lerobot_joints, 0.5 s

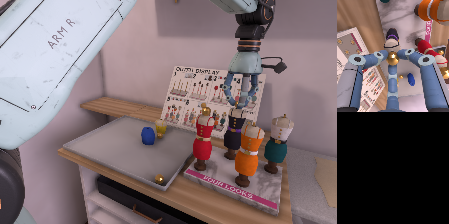R joints 43 31 69 4 75 -160, 429 -390 213, -1 0 -100, -44 90 1, 20, tips 0 -18 146, 16 9 147, -15 8 146. Torso joints 303. Base. Camera -143 -244 385, 93 11 -36, 13 -99 3
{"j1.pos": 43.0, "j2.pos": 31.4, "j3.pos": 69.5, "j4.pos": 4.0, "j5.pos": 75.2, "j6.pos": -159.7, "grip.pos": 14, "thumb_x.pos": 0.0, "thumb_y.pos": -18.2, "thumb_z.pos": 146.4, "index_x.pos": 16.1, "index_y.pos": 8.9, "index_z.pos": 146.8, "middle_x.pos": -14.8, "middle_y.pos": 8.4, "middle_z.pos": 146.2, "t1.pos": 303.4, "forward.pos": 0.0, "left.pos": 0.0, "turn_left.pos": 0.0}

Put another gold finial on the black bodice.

{"j1.pos": 42.7, "j2.pos": 31.6, "j3.pos": 69.2, "j4.pos": 3.7, "j5.pos": 75.3, "j6.pos": -107.9, "grip.pos": 3, "thumb_x.pos": 0.0, "thumb_y.pos": -5.7, "thumb_z.pos": 141.0, "index_x.pos": 0.5, "index_y.pos": -0.5, "index_z.pos": 138.3, "middle_x.pos": -2.1, "middle_y.pos": 0.0, "middle_z.pos": 139.1, "t1.pos": 303.4, "forward.pos": 0.0, "left.pos": -0.1, "turn_left.pos": 0.0}
